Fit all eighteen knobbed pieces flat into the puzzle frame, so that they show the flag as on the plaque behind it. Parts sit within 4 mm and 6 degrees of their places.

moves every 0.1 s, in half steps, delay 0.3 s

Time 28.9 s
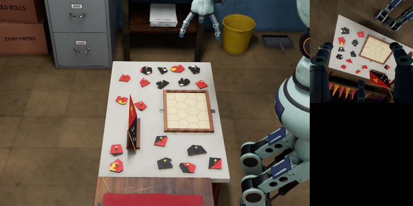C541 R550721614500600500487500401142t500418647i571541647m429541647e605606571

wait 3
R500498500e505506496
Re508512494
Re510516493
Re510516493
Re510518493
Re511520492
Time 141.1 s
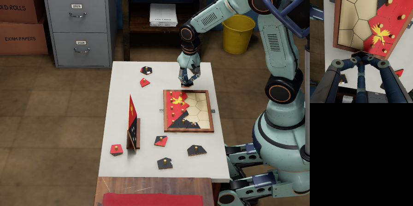C541 R540778602500600501404500530004t500490645i509505646m491505645e596658566

R509500399498548501500
R507502413497540499500
R505512434497532499500
R504522454498522501500
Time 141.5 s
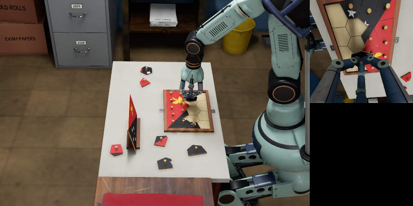C541 R542778578500600501423500564004t500490645i509505646m491505645e604655562

R503528472498514501500
R502530486
R499524494500502500500
R499516498
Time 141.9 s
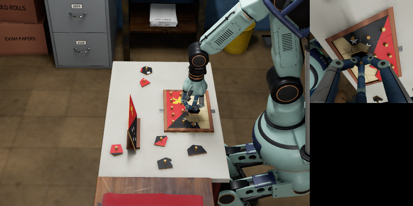C541 R544780563500600501441500581004t500490645i509505646m491505645e605655562

R500508500
R500502500498500501500
hold
hold
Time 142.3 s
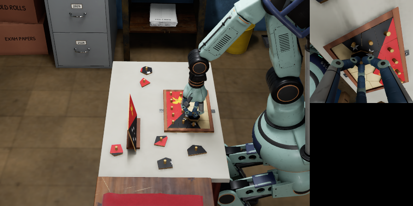C541 R544785561500600501444500583004t500490645i509505646m491505645e600656562

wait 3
R500502500
R500506500
R500508500
R500508500
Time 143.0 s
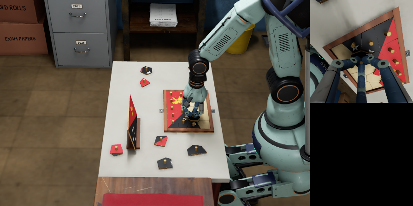C541 R544785561500600500444500583004t500490645i509505646m491505645e600656562

R498508501
R496506500
R496506500
R497504499
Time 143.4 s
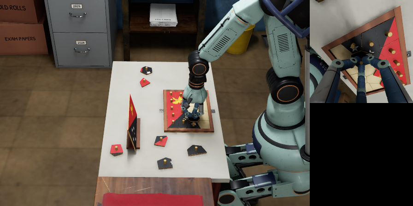C541 R544787561500600500444500583004t500490645i509505646m491505645e599657562

hold
hold
Rt500506497i493496496m507496496
Rt500501500i499500500m501500500
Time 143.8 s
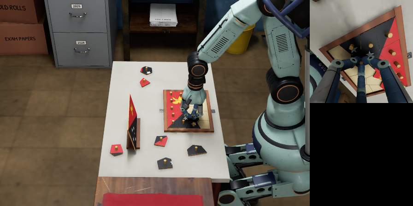C541 R543788561500600500444500583004t500490645i509505645m491505645e597657562

Rt500498500i502501500m498501500
R500502500t500496500i503502500m497502500
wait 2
Rt500499500i502501500m498501500
Rt500499501i502501501m498501501
R500492500t500498501i502501501m498501501
R500480500
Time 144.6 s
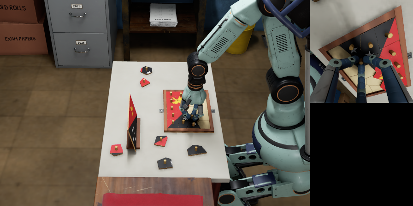C541 R543788561500600500444500583013t500485646i512507646m488507646e597657562

R498470505
R492462512
R482462528
R473470547502498499500
R462482567
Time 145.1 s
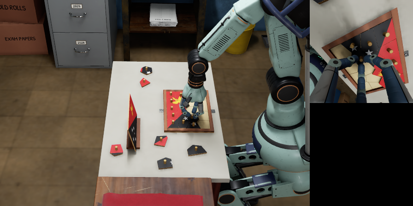C541 R543784561500600500444500583016t500483647i514508647m486508647e600656562

R452492583500498500500
R446498590500496500500
R446500594
R448502594502498499500
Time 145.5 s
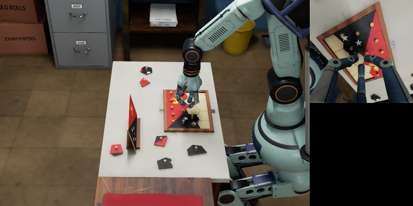C541 R538778569500600500443500582017t500483647i514508647m486508647e601656562

R448502594502498499500
R445500593503496501500
R445500593
R446500594501496502500
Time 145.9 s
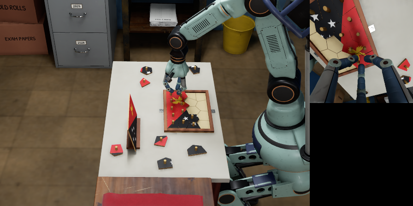C541 R527777589501600499442501581017t500483647i514508647m486508647e589661567

R446500594
R448500594
R447502592502498499500
R449502587502496499500
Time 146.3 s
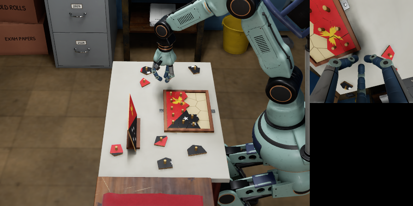C541 R514778612501600499439501579017t500483647i514508647m486508647e577668576

R455504580
R465510564501498502500
R473518547
R483518530
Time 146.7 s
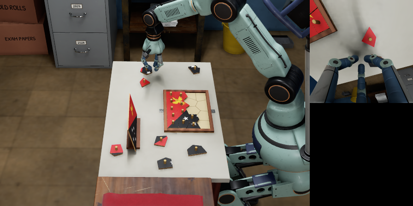C541 R504778629501600499438501579017t500483647i514508647m486508647e567678587

R490512516
R494504507
R499502503
hold
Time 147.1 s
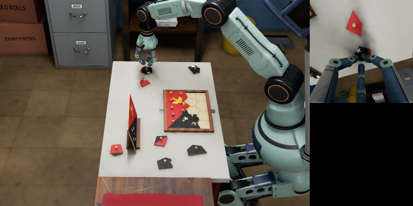C541 R497781642501600499437501578017t500483647i514508647m486508647e562687595

hold
hold
hold
hold
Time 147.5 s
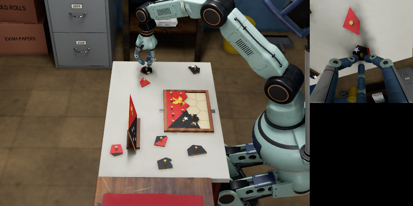C541 R496781643501600500437501578017t500483647i514508647m486508647e561688595

hold
R499510498
R499522498
R500530500
R500530500
R500524500
R500516500
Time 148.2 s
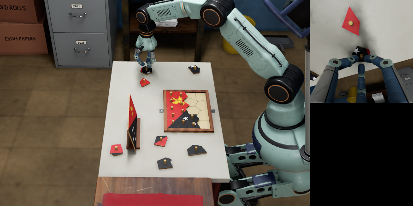C541 R496784643501600500437501578017t500483647i514508647m486508647e561689595

R500508500
hold
hold
Rt500505500i496497500m504498500
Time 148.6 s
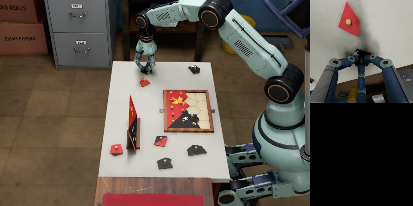C541 R496789643501600500437501578017t500483647i514508647m486508647e559690596

hold
Rt500505500i495497500m505497500
Rt500505500i495497500m505497500
Rt500505500i499500500m501500500
Rt500505497i493497496m506496496
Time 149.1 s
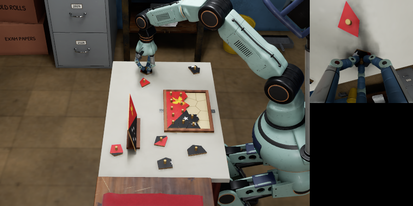C541 R496789643501600500437501578010t500487647i512506647m488507647e559691596

Rt500509494i487493491m512493491
Rt500512492i482489488m517489488
R500498500i484490489m516491489
R500486500m516491490
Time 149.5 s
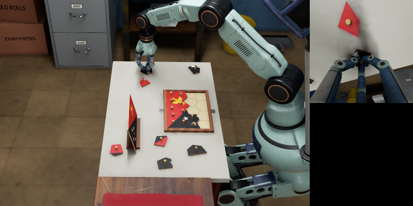C541 R496789643501600500437501578006t500490647i510506647m490506647e559691596

R502474499
R507464492
R513458481500504500500
R526460464500510500500
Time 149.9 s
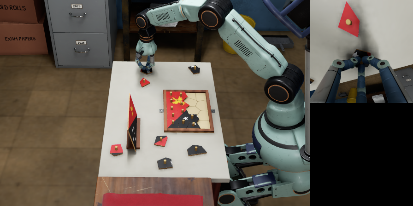C541 R496789643501600500437501578004t500490646i509505646m491505646e560690596

R539470445500514500500
R550482427500518500500
R560494414500520500500
R565498411499522498500
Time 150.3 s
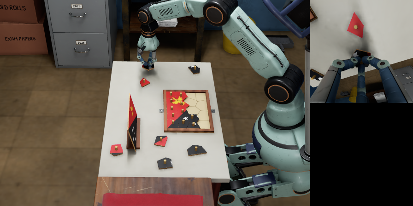C541 R498781640500600500439500579004t500490646i509505646m491505646e564683592

R565500410499524498500
R565500410499524498500
R565500410499522498500
R565500411497522499500
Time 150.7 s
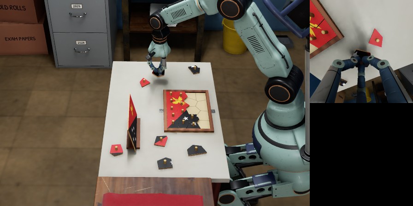C541 R511778622500600500452500588004t500490646i509505646m491505646e574671580

R565500410497524499500
R565500410500524500500
R563500410500522500500
R558500419497520499500
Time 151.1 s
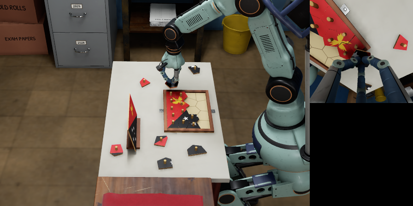C541 R525778602500600500468500595004t500490646i509505646m491505646e587662570

R548500432497518499500
R536510449499514498500
R526522464499508498500
R516528477497504499500
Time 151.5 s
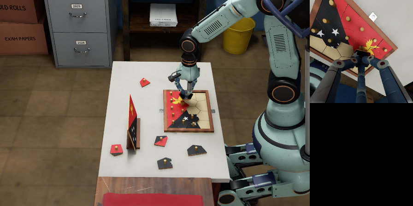C541 R539778583500600501485499599004t500490646i509505646m491505646e600656563

R508528488i484491490m516492491
R502522495500502500500
R500516500
R500508500
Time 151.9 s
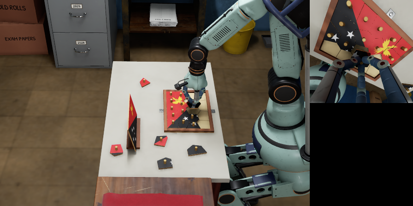C541 R545782575501600500492500600004t500490646i509505646m491505646e603655562

R500502500
R500500500
hold
hold
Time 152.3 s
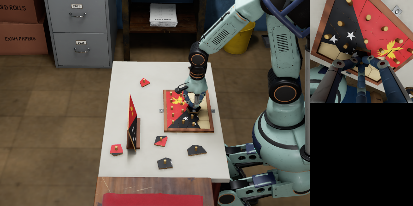C541 R546785574501600500493500600004t500490646i509505646m491505646e601656562

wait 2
R500504500500506500500
R499508498500510500500
R499508498
R500508500500502500500
R497508499
